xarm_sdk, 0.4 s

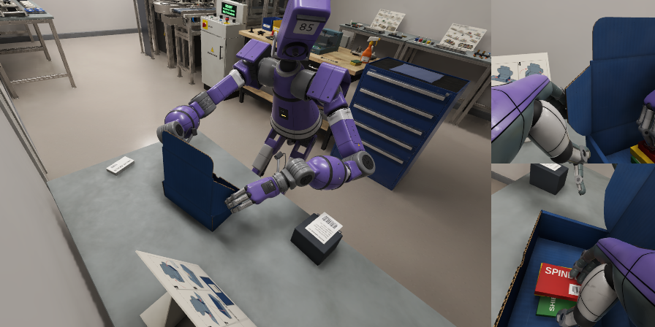R 593 -25 69, -21 -6 -98, 27 95 -11, 50, tips 15 13 124, 21 80 125, 4 77 123, -12 77 120. L 612 172 148, 32 -57 -75, -92 2 -40, 54, tips 15 -13 125, 20 -83 126, 4 -81 126, -13 -81 122. Base. Camera 1049 478 739, -65 -42 -63, -61 79 10
right.set_servo_cartesian([592.5, -25.5, 68.6, -173.3, -10.8, 162.7])
right.set_gripper_position(446)
right.move_thumb(15.2, 13.3, 124.1)
right.move_index(20.8, 80.5, 125.0)
right.move_middle(4.5, 76.9, 123.4)
right.move_ring(-11.9, 76.9, 120.2)
left.set_servo_cartesian([612.3, 171.8, 147.7, -152.2, -31.4, -106.5])
left.set_gripper_position(479)
left.move_thumb(15.0, -13.2, 124.5)
left.move_index(19.9, -83.5, 125.7)
left.move_middle(4.4, -80.9, 125.7)
left.move_ring(-12.5, -81.4, 121.5)
base.move(0.0, 0.0, 0.0)

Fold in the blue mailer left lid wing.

right.set_servo_cartesian([592.6, -29.3, 58.2, -172.0, -11.3, 161.8])
right.set_gripper_position(481)
right.move_thumb(15.3, 12.8, 124.1)
right.move_index(20.8, 81.3, 125.0)
right.move_middle(3.5, 84.8, 126.7)
right.move_ring(-14.2, 86.4, 122.5)
left.set_servo_cartesian([599.6, 120.3, 153.9, -139.8, -20.7, -106.4])
left.set_gripper_position(453)
left.move_thumb(15.1, -13.2, 124.6)
left.move_index(21.8, -77.8, 124.7)
left.move_middle(4.1, -81.1, 125.6)
left.move_ring(-12.7, -81.6, 121.5)
base.move(0.0, -0.1, 0.0)
